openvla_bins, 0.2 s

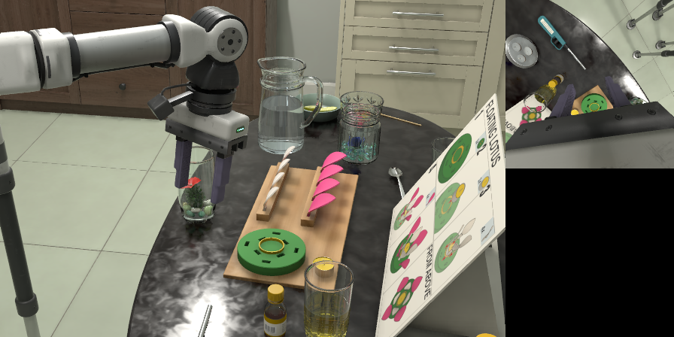R -77 26 1030, -14 91 39, -82 -32 48, 56. Camera 742, 0 -88 -48

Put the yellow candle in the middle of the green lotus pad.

145 133 142 120 78 102 130
